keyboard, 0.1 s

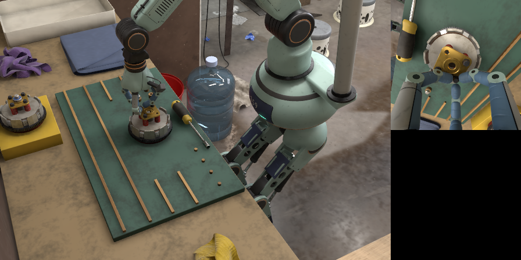R -165 835 1025, 0 100 0, -91 1 -41, 14, tips 0 -15 132, 13 7 133, -13 8 132. Base. Camera 940, 0 67 74, 100 0 0

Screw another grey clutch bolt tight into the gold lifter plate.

> q12
